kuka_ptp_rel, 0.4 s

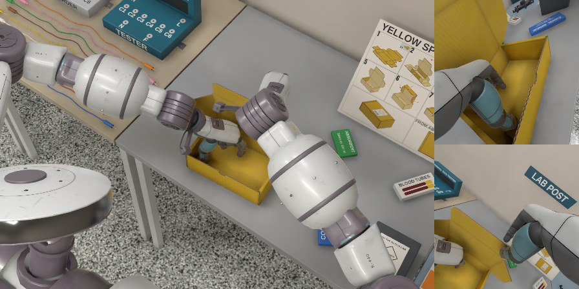R joints 101 44 -66 120 46 -80 57, 728 -68 285, 21 5 -98, 95 23 21, 5, tips 21 40 153, 24 76 155, 9 54 93. L joints 106 44 -102 111 52 -44 42, 682 43 22, 0 -1 -100, -76 65 -1, 52, tips 21 -8 153, 21 -107 155, 9 -54 93. Torso joints 450. Base. Camera -56 -478 1483, 44 32 -84, 59 -81 0

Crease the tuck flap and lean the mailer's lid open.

R: PTP_REL {A1 -1.01, A2 0.24, A3 -1.25, A4 -0.37, A5 -1.42, A6 1.57, A7 0.41}
R: GRIP(0.5)
R: SET_thumb({thumb_x 0.2, thumb_y 6.4, thumb_z 0.0})
R: SET_index({index_x 0.4, index_y -7.8, index_z 0.1})
L: PTP_REL {A1 -0.20, A2 -0.06, A3 -0.07, A4 -0.14, A5 -0.09, A6 0.13, A7 0.02}
L: GRIP(53.8)
SET_torso({t1 1.4})
